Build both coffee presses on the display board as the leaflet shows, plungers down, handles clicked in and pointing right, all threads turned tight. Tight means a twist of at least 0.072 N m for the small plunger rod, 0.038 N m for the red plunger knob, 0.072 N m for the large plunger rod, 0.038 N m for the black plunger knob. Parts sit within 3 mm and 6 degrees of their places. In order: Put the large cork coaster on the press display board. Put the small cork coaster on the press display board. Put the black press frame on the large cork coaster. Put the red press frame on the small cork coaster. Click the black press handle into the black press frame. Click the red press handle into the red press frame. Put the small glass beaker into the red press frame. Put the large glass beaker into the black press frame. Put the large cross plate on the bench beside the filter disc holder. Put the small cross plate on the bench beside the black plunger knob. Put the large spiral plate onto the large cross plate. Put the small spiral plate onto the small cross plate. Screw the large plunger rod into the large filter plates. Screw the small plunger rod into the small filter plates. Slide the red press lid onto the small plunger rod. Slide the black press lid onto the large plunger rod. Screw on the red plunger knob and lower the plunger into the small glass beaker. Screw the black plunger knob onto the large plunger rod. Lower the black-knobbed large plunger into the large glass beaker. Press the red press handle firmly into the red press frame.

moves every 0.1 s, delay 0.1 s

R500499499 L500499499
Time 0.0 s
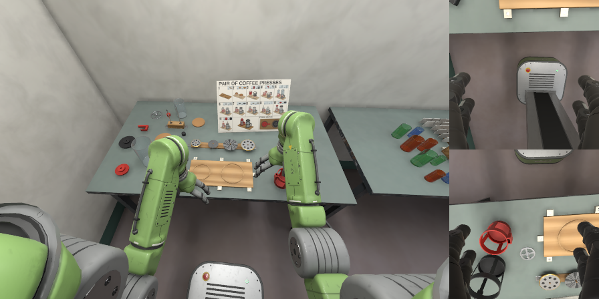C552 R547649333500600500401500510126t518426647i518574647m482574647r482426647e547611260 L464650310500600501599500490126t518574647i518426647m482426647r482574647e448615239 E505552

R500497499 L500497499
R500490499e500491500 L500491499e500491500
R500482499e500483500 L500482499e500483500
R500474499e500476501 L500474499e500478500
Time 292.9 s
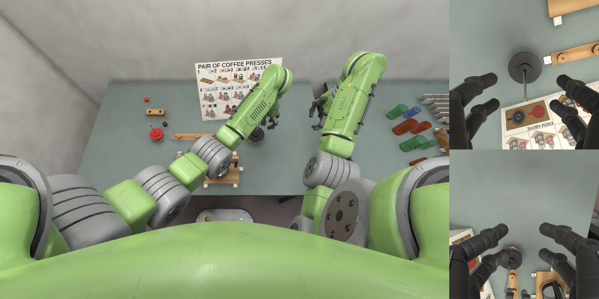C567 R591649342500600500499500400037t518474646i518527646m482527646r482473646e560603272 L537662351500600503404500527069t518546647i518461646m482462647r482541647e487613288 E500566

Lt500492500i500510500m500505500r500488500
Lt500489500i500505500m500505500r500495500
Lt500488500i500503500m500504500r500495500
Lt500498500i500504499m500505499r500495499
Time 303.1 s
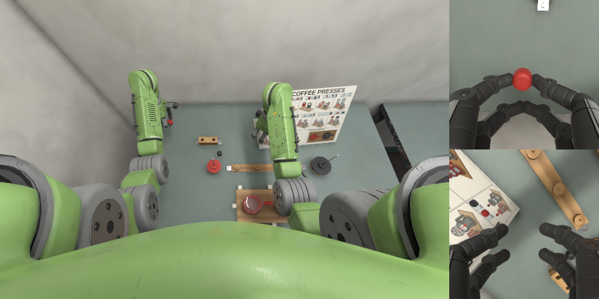C566 R537674339501600500436500424037t518474646i518527646m482527646r482473646e544624264 L426674358500600501500501400017t518514646i518481647m482495642r482504642e440629283 E500566

R439527496501523501500 L461455473
R440526496501523501500 L463457474
R440527496500523501500 L468463477
R442526496500522501500 L476471482
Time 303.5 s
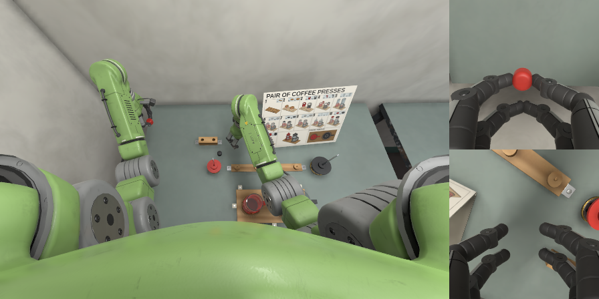C566 R512685338501600500415501447037t518474646i518527646m482527646r482473646e538629266 L411656348500600501500501400017t518514646i518481647m482495642r482504642e435622279 E500566

R451522497500518501500e488503508 L487484489e497470493
R463516498501514501500e484498509 Le500482496
R480508499501508501500 L501498499
hold
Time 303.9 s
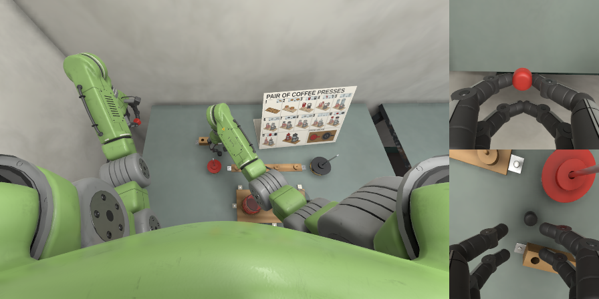C566 R492695337501600500404501471037t518474646i518527646m482527646r482473646e530631270 L404650343500600500500500400017t518514646i518481647m482495642r482504642e434613276 E500566

hold
R502499500500500501500
hold
hold
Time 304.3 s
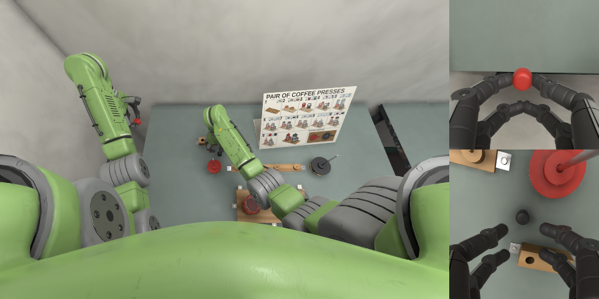C566 R490696337500600500403500474037t518474646i518527646m482527646r482473646e529631270 L404650343499600500500500400017t518514646i518481647m482495642r482504642e433613276 E500566

hold
L501500499
R502499499
hold
hold
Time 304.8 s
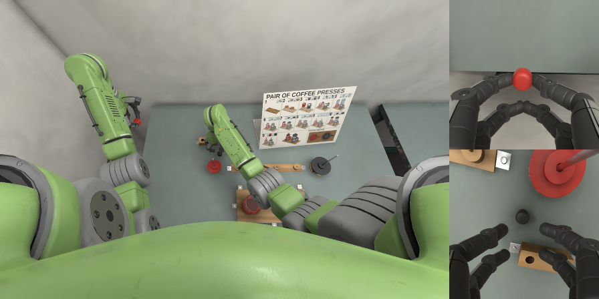C566 R490696337500600500403500474037t518474646i518527646m482527646r482473646e530631271 L404650343499600500500500400017t518514646i518481647m482495642r482504642e433613276 E500566

hold
R501510499e500507501
R501521500
R502529500
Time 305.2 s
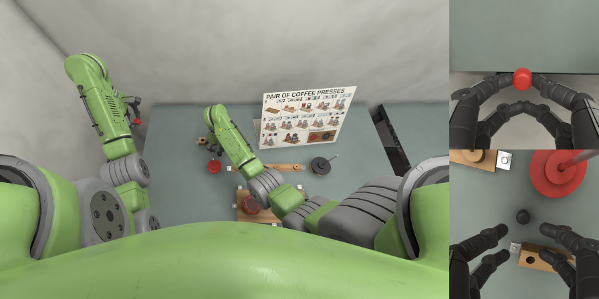C566 R490697337500600500403500474037t518474646i518527646m482527646r482473646e530631271 L404649343499600500500500400017t518514646i518481647m482495642r482504642e433612276 E500566

R501526501
R501522499
R501513499
R501506499
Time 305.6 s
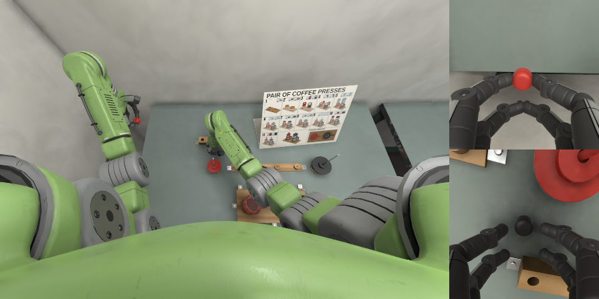C566 R490707337500600499403500474037t518474646i518527646m482527646r482473646e529632272 L404648343499600500500500400017t518514646i518481647m482495642r482504642e433612276 E500566

hold
hold
Rt500502500i500498500m500498500r500502500
Rt500508500i500492500m500492500r500508500
Rt500511500i500488500m500488500r500511500
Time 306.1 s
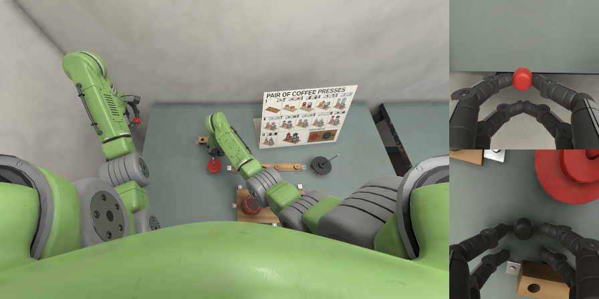C566 R490709337500600500403500474036t518474646i518526646m482526646r482473646e529633272 L404648343499600500500500400017t518514646i518481647m482495642r482504642e433612276 E500566

Rt500511500i500488500m500488500r500511500
Rt500502500i500498500m500498500r500502500
Rt500515493i500477489m500480490r500520490 Lt500466480i500551464
Rt500530482i500457472m500462474r500538474
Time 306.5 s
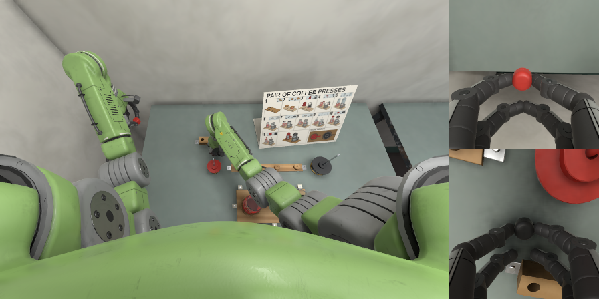C566 R490709337500600500403500474021t518482647i518519648m482515647r482484646e529633272 L404648343499600500500500400017t518514646i518481647m482495642r482504642e433612276 E500566

Rt500539473i500448457m500455461r500545462
Rt500537474i500449458m500464469r500537470
Rt500539474i500447457m500462469r500538470 Li500550464
Rt500538475 Lm500534474
